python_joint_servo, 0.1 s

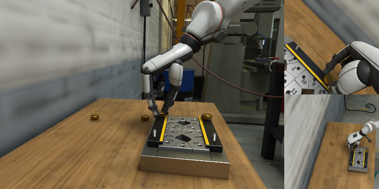R joints 7 -4 127 26 29 -55, 569 11 74, 2 1 -100, 97 25 2, 0, tips 8 50 177, 38 79 178, 9 63 98, -14 59 88, -30 58 80. Torso joints 455. Base. Camera 520 618 243, 16 -97 -20, -99 -16 1
arm.servo_j([0.122, -0.069, 2.209, 0.459, 0.500, -0.967])
arm.gripper.move(0.000)
arm.move_thumb(0.008, 0.050, 0.177)
arm.move_index(0.038, 0.079, 0.178)
arm.move_middle(0.009, 0.063, 0.098)
arm.move_ring(-0.014, 0.059, 0.088)
arm.move_little(-0.030, 0.058, 0.080)
torso.move(0.455)
base.move(0.000, 0.000, 0.000)

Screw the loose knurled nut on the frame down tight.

arm.servo_j([0.122, -0.068, 2.208, 0.458, 0.500, -0.966])
arm.move_thumb(0.022, 0.058, 0.174)
arm.move_index(0.030, 0.071, 0.174)
arm.move_ring(-0.014, 0.059, 0.087)
